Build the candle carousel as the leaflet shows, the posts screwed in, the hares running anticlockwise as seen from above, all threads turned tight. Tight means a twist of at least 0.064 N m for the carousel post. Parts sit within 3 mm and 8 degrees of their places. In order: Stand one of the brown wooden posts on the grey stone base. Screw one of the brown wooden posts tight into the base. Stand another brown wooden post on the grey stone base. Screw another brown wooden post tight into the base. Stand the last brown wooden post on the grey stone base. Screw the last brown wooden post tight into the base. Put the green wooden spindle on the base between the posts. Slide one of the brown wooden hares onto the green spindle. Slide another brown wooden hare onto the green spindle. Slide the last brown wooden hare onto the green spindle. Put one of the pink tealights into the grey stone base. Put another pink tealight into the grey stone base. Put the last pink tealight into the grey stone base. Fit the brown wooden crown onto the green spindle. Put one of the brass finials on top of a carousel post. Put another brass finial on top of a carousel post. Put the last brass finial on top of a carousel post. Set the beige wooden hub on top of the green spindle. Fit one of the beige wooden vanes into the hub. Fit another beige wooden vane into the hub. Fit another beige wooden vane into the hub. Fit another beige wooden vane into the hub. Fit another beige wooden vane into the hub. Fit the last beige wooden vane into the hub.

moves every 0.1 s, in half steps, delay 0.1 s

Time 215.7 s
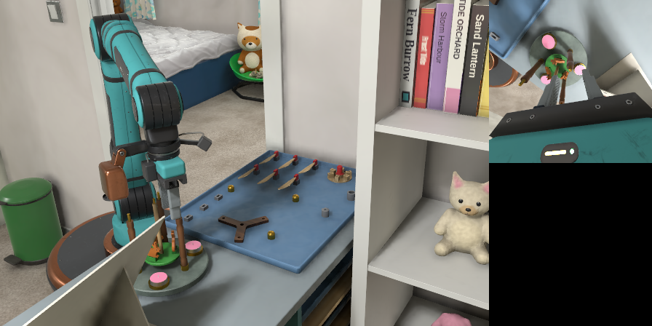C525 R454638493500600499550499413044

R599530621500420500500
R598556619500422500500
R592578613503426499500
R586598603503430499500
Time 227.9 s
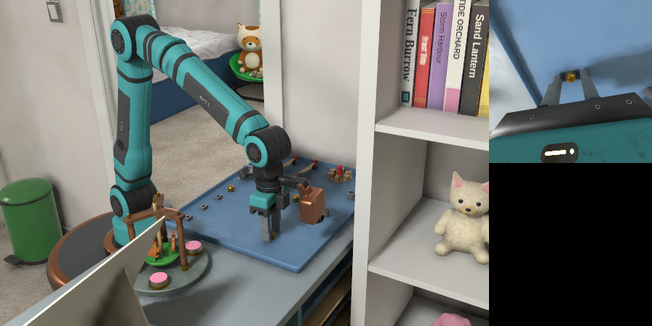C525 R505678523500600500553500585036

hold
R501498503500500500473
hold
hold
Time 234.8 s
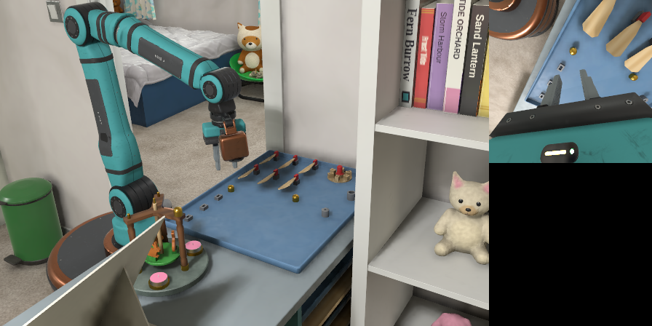C525 R479660583499600499598501519036

R503540520
hold
hold
R499500502
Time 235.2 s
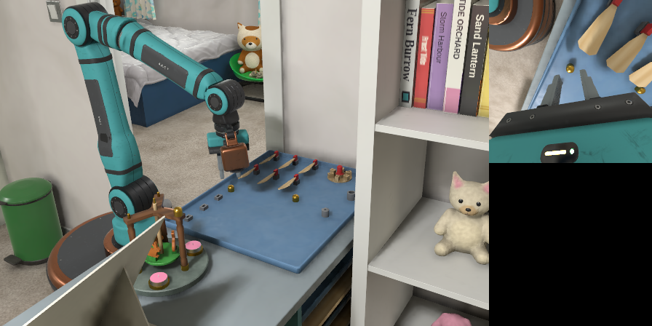C525 R480668588499600500599501514036

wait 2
R499504502
R499512502
R497526501498500499500
R497536501
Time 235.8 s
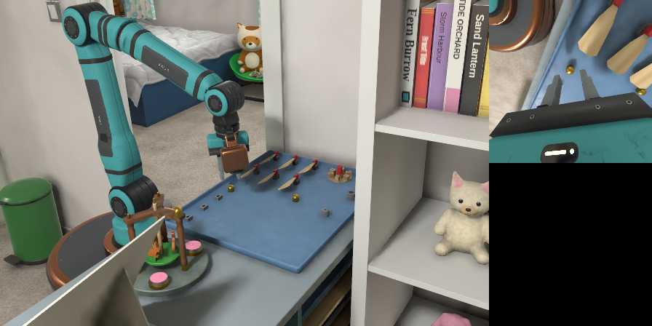C525 R480670588500600500599500514036

R497542501
R499540502
R500530500
R497520501
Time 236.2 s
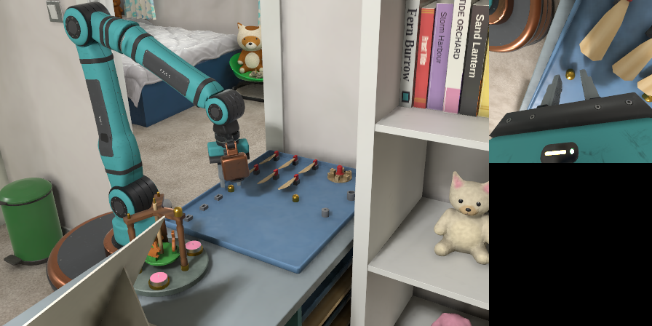C525 R480676588500600500599500514036

R497510501
hold
hold
R500498500500500500473
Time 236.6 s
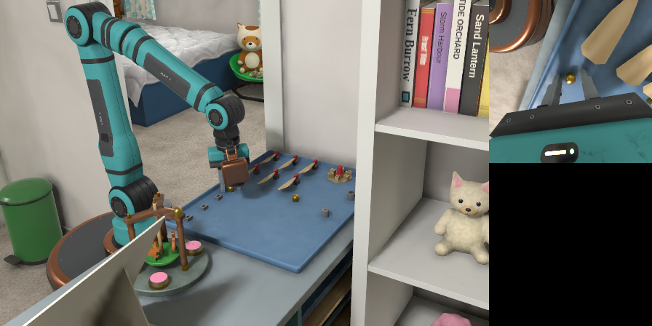C525 R480679588500600499599500514036

hold
hold
hold
hold
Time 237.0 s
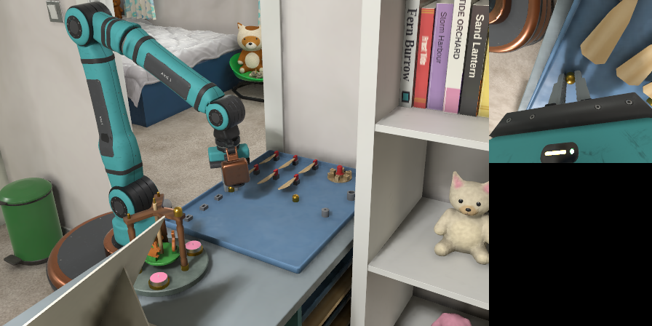C525 R480679588500600500599500514018

hold
R497488501
R496474495
R489448483
R480424465500502500500
R467406438
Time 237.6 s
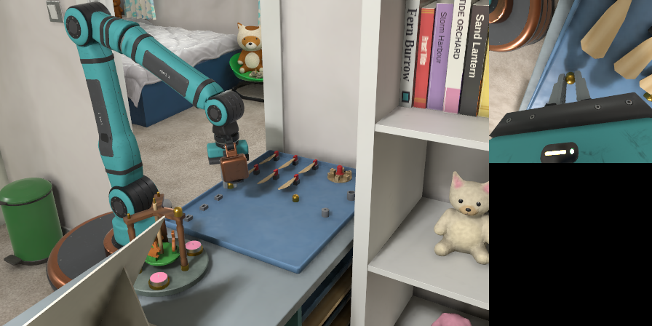C525 R479674586500600500599500514018

R456396416500504500500
R448400396500504500500
R442404386500506500500
R437412377499506502500
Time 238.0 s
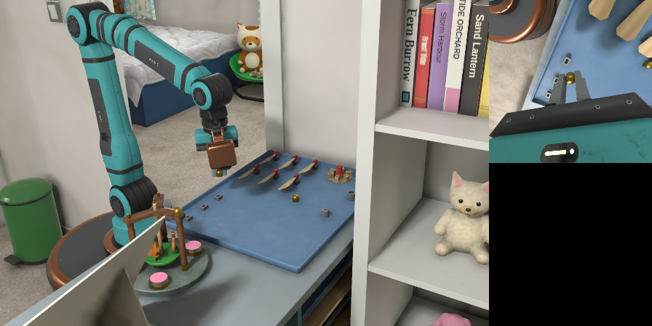C525 R472658573501600500599499511018

R435416374499506502500
R432422370
R430426369499504502500
R430432369499506502500
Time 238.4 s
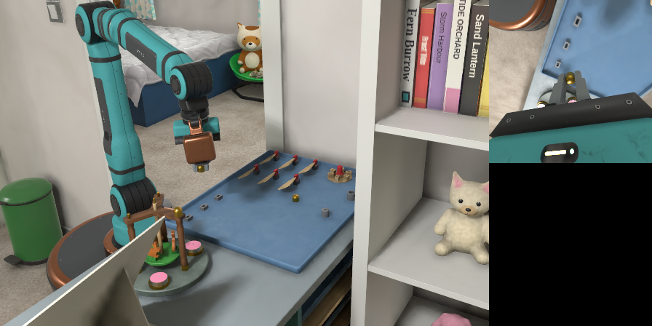C525 R462645552501600501600499508018

R429436367
R429442367497506501500
R431452368497506501500
R439472383499506502500
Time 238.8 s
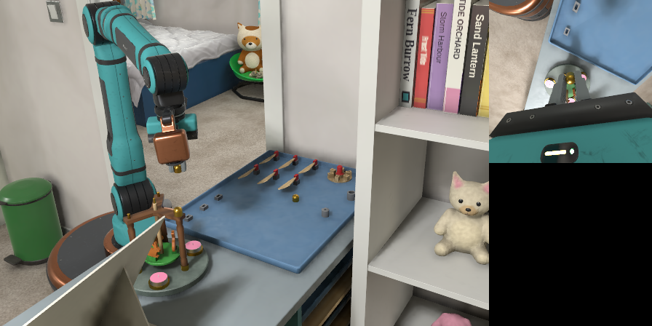C525 R452635533501600501600499506018

R450492404499504502500
R467510438
R481516468
R492512489
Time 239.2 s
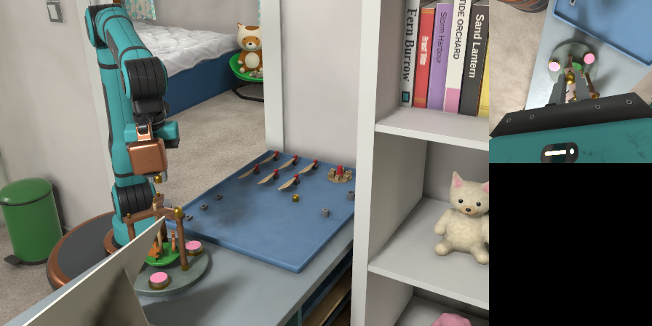C525 R443633514500600500600500503018

hold
hold
hold
R499498502
hold
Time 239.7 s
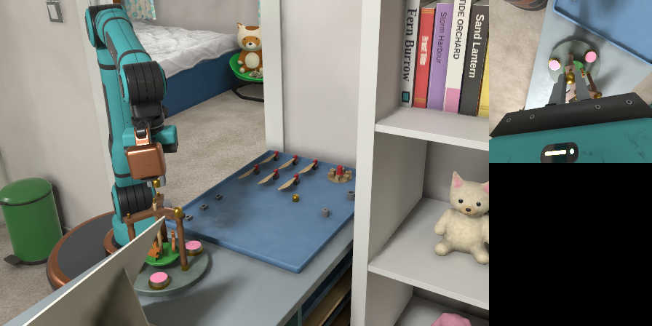C525 R442634513500600500600500503018

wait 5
R501502503
R500506504
R500514504
R500520504
R500524504
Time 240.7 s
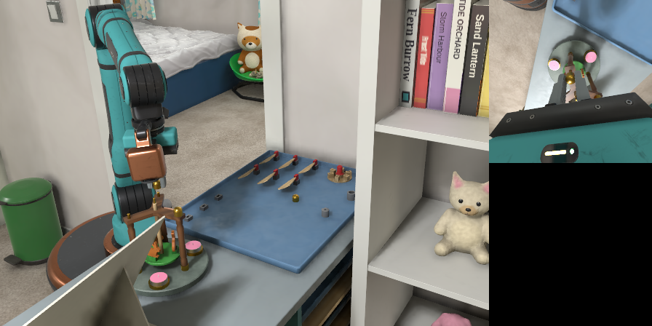C525 R442635514500600500600500503018

R501524503
R499518502
R499514502
hold
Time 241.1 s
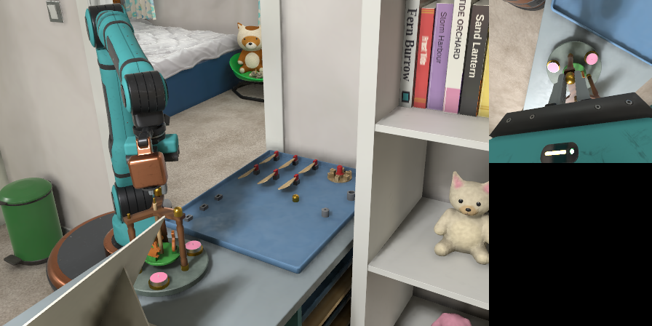C525 R442640514500600500600500503018

hold
hold
hold
R500500504500502500510
hold
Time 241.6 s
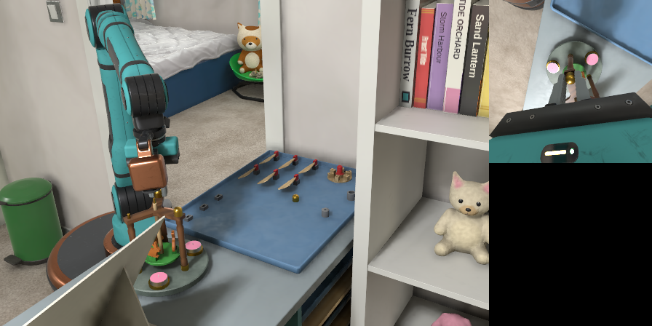C525 R442641514500600500600500503018

R499496502
R499488502
R503478504
R517462515500498500500
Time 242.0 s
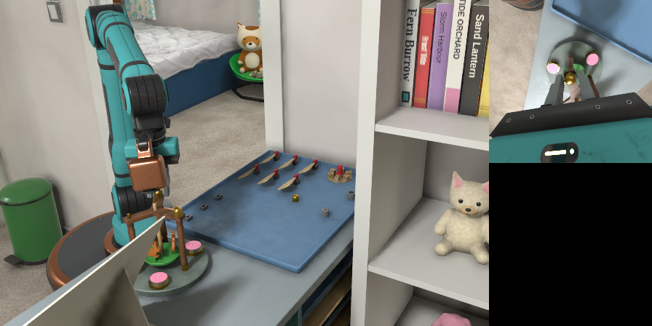C525 R442641514500600500600500502028

R537450528500496500500
R567452548500492500500
R593462564500490500500
R615484578500488500500
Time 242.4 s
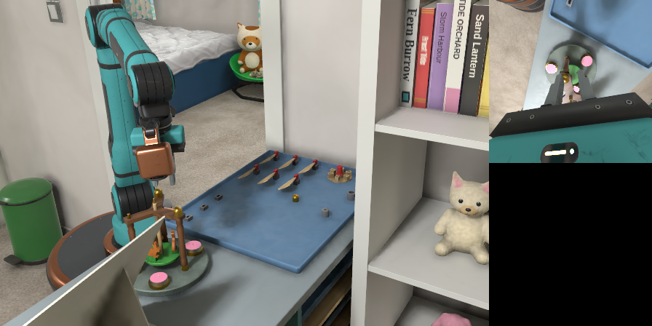C525 R447635517500600500600500504028

R627502586500486500500
R631518590500486500500
R633528591501486498508
R633536591501488498500
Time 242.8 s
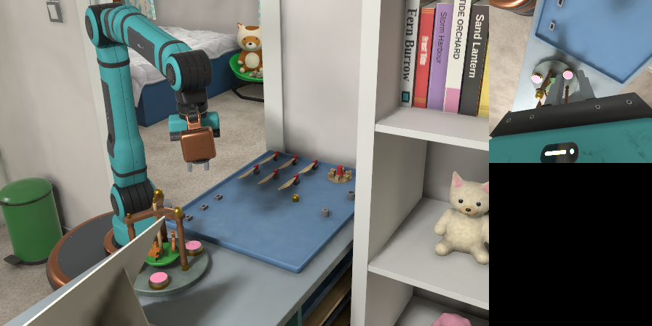C525 R467634530499600500599501511028

R631542590501488498500
R629548590501488498500
R628550589501488498500
R626556588501488498500
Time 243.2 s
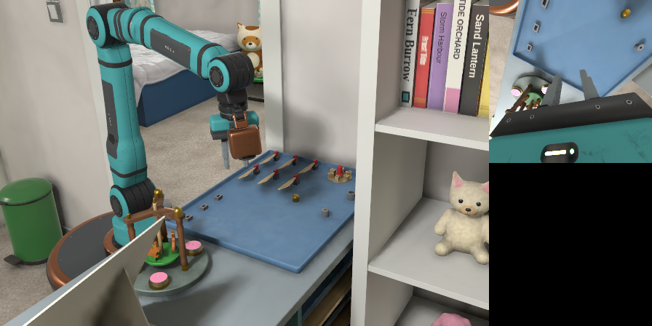C525 R489640545499600500598501519036

R625564585501488498500
R620574582501488498500
R612582576501488498500
R595588565501490498500
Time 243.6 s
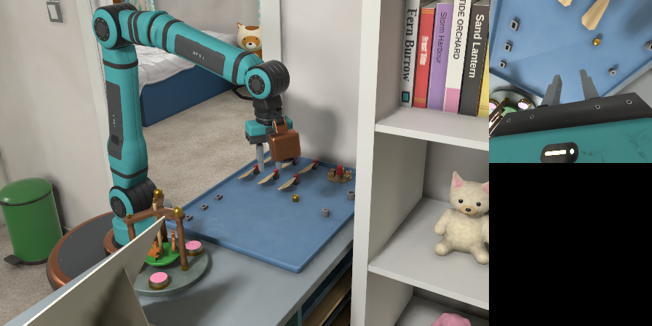C525 R510651558499600500597501525036

R573588551501492498500
R546572533
R524552519
R508528506
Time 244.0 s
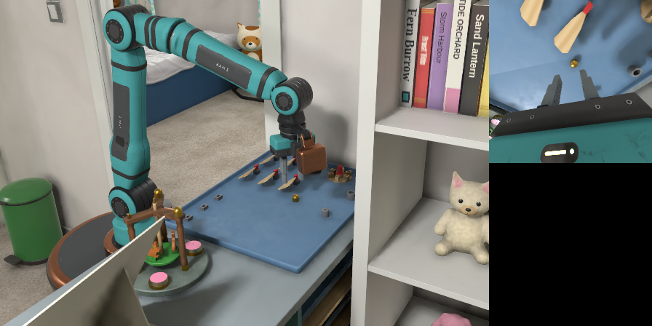C525 R523665568499600500595501530036

hold
hold
hold
R499498502
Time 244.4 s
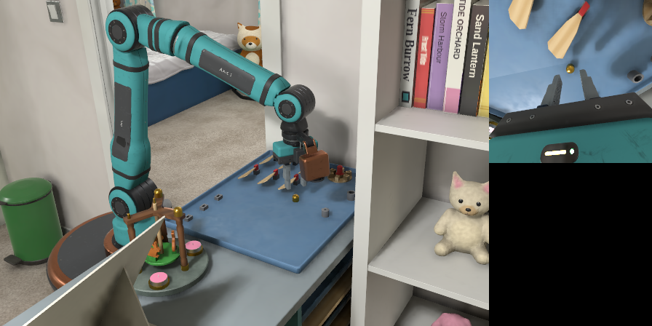C525 R525669568499600500595501530036

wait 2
R499504502
R497512501
R497526501
R497536501
R499540502
